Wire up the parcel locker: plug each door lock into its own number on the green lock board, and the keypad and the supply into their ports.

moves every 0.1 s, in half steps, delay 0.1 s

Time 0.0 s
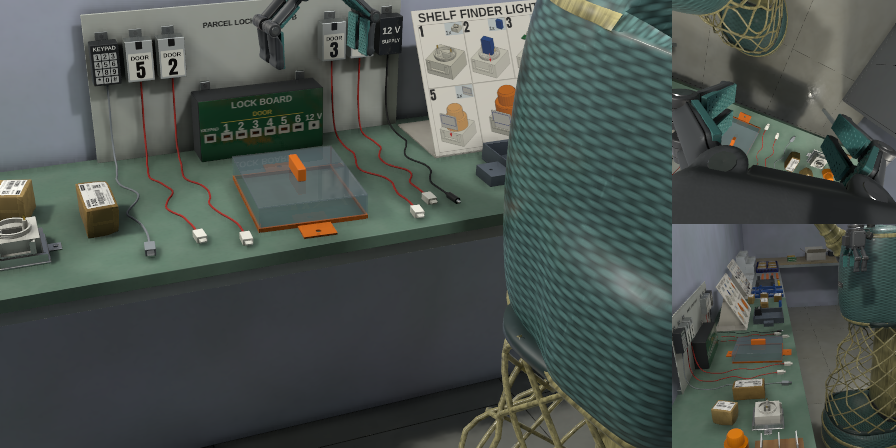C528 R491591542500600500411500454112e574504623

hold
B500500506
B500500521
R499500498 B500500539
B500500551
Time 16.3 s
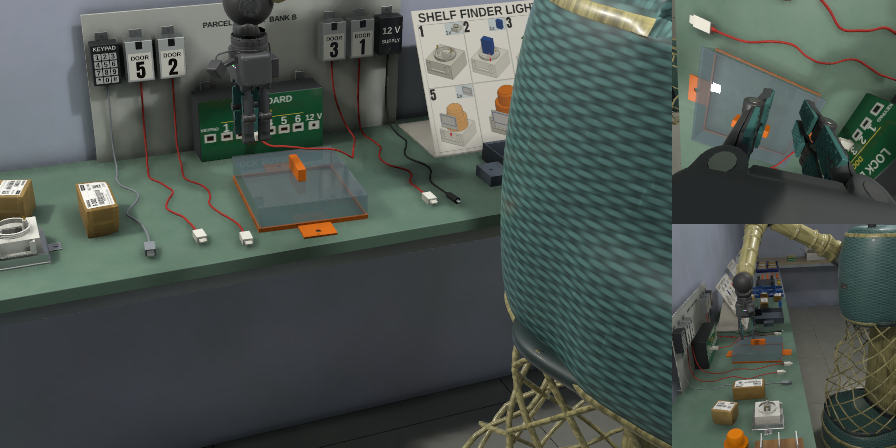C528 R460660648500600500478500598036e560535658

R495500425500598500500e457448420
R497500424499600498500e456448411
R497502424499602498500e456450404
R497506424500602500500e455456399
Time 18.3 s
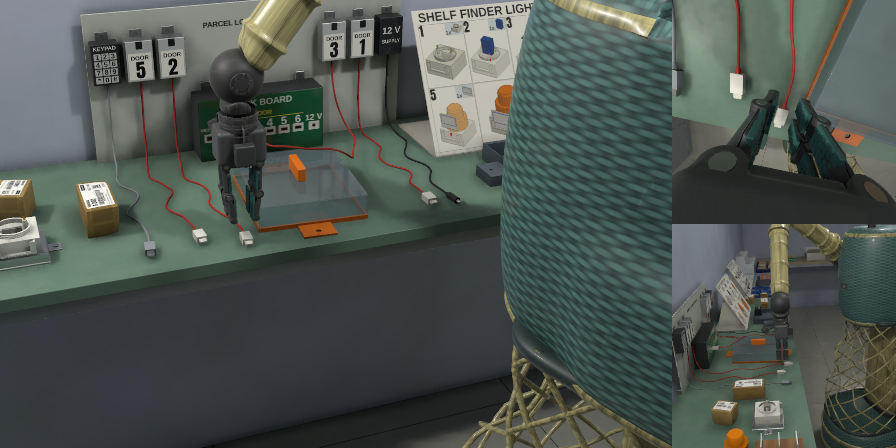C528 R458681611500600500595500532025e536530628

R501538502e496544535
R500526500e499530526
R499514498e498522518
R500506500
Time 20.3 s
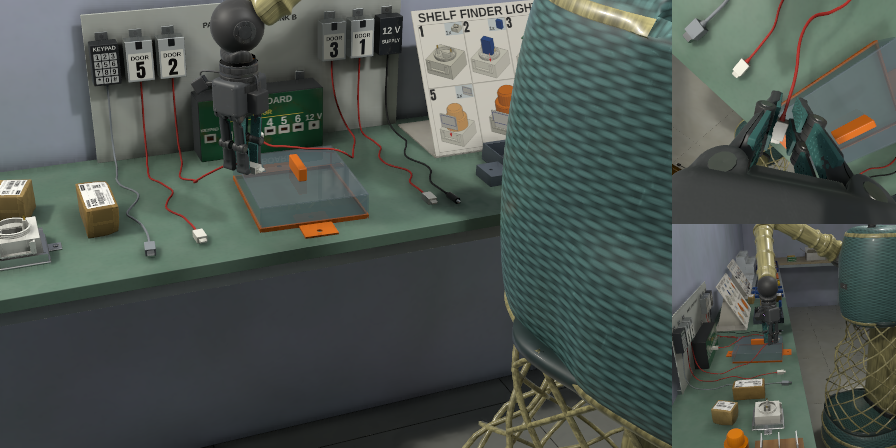C528 R458662625500600500550500587017e553536653

R499490567502404499500
R497498568503404500500e529544548
R497500564501406502500e529544543
R498498563500408500500e530552545
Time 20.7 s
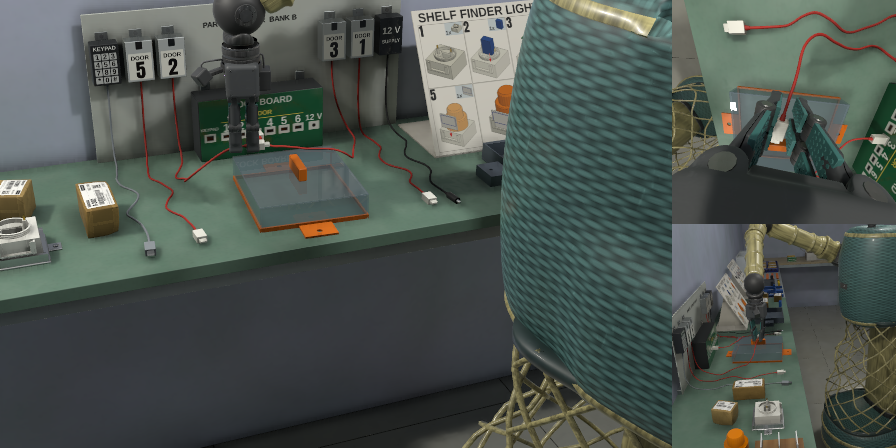C528 R458660641500600500471500596017e563549669

R499498564500408500500e530558545
R499500564500410500500
R498502563501410502500
R499500560501410502500
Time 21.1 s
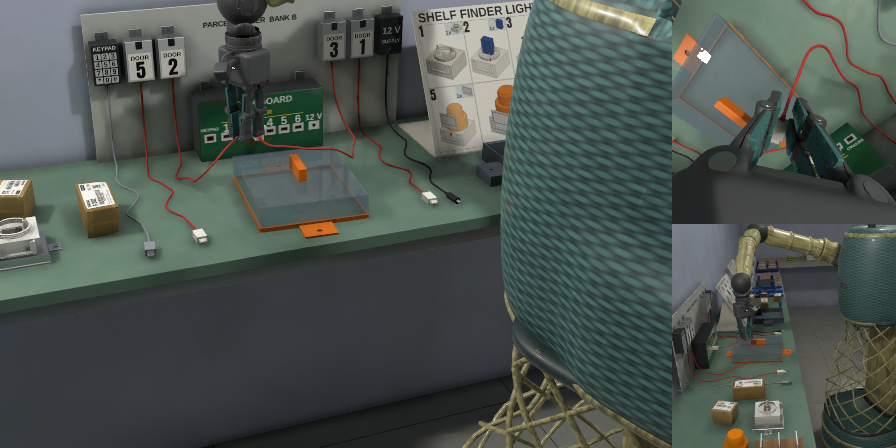C528 R458660654500600499422500562017e568558676

R499502560503412500500
R497506561502412499500
R495520568500414500500
R493540576500416500500
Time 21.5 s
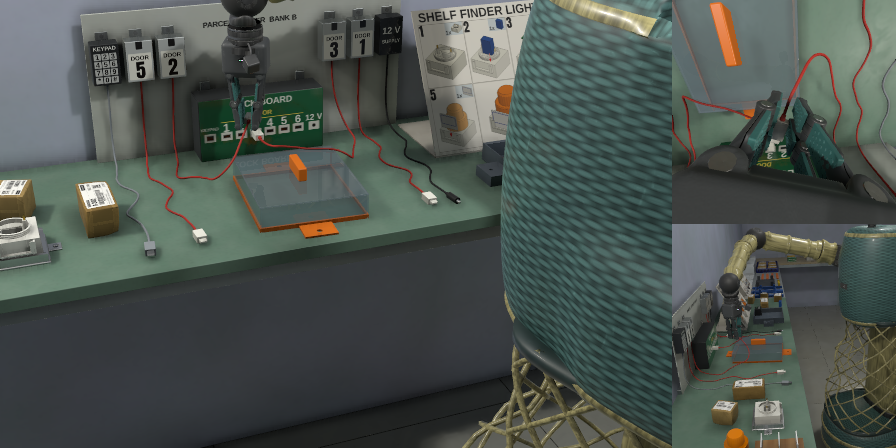C528 R457662669500600499400500492017e572569682

R491556570501440502500
R490566551501474502500
R491558529
R493540515
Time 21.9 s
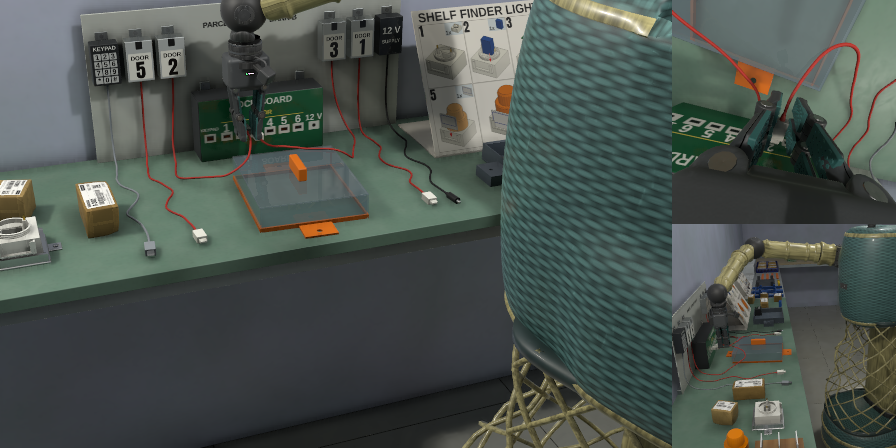C528 R456674681500600499406500465017e571579683

R497518507
R500506500
hold
hold
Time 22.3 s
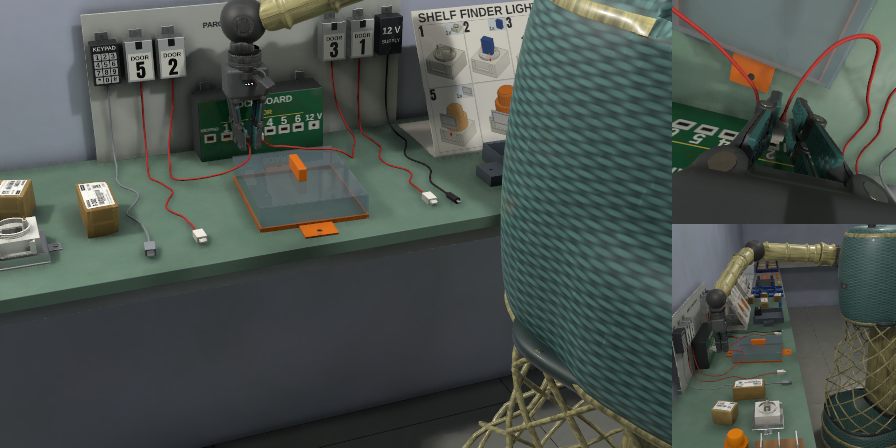C528 R455678682500600500406500465017e570582683

hold
hold
R500502503
R497506507
R500504507
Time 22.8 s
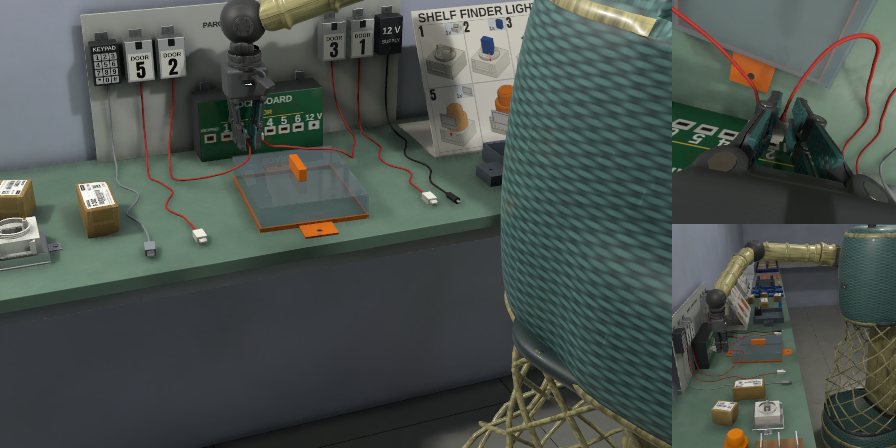C528 R455678683500600500406500465017e570583683

R502500506
R502498506
R501500504
R497500507
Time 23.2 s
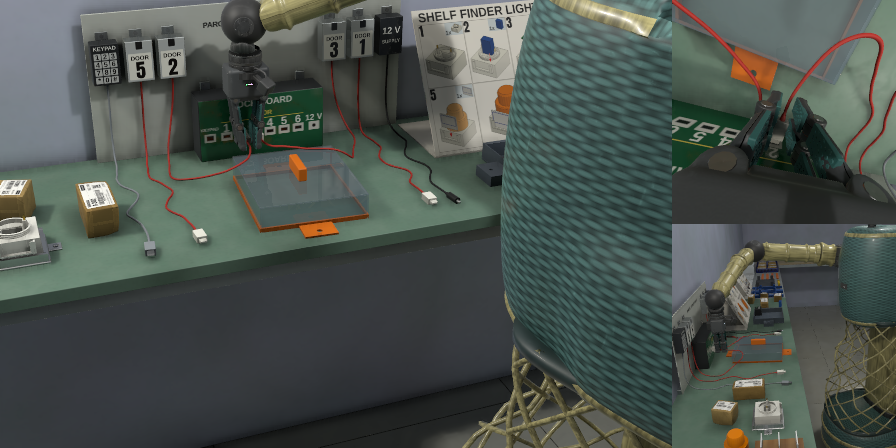C528 R455678684500600500406500465017e570583683

R497500512
R496498515503500500500
R494498516
R492498520
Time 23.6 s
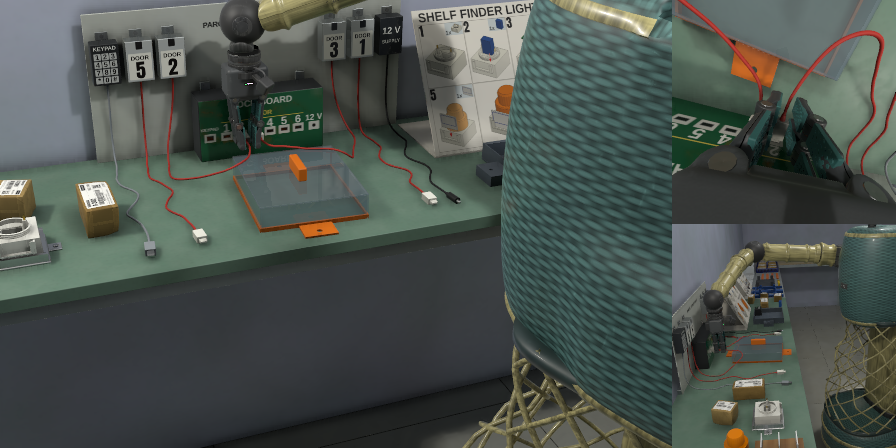C528 R455678685500600499406500465017e569584683

R492498523
R490498527
R490498527
R491500526
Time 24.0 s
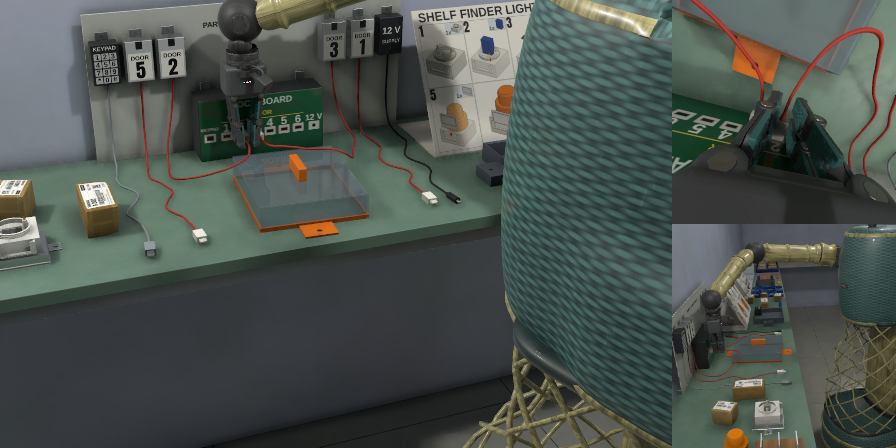C528 R454678687501600498406501465017e568585682

R492500523
R495500513
R499500506
R500500503
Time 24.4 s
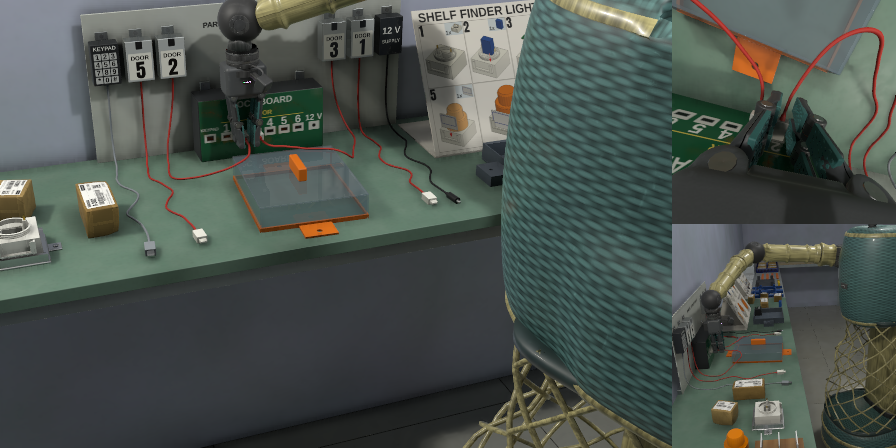C528 R454678687501600498406501465017e568585682

hold
hold
R500500500500500500500
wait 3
R500500500500500500510
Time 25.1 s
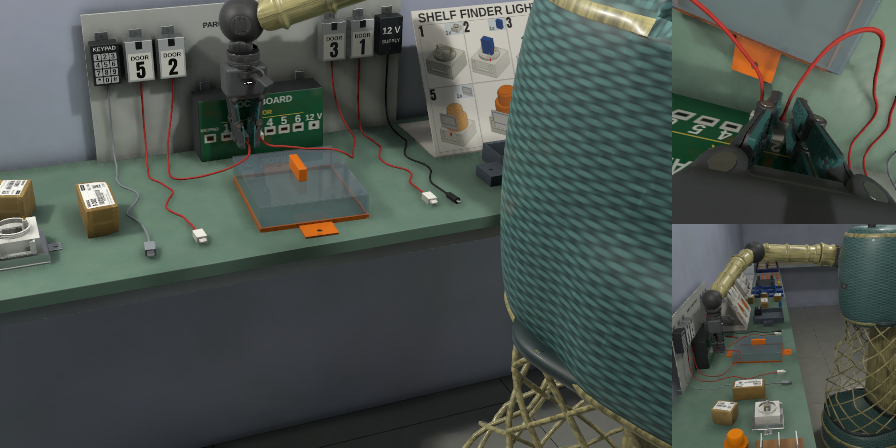C528 R454679687500600499406500465017e569584683

R500500500500500500503
R503494500
R501480502501500502500
R499458496503502500500
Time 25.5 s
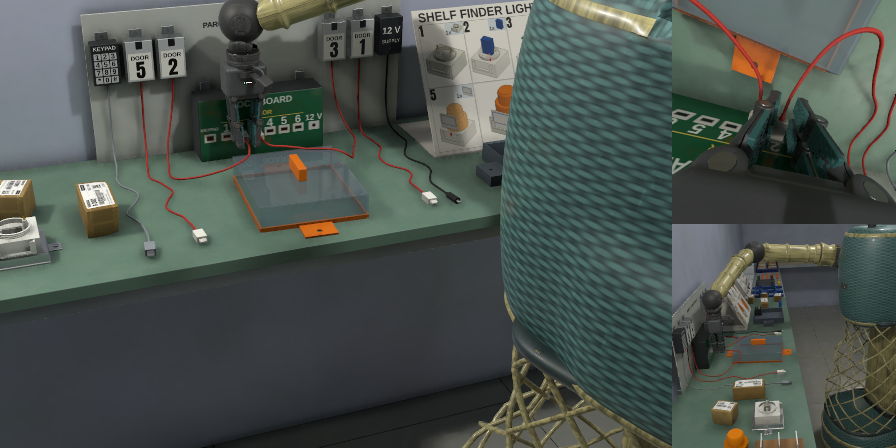C528 R454678686500600499406500465020e569583683

R500428480502506499500
R497420458500520500516
R491438440500552500500
R486462429499576498500e480446475
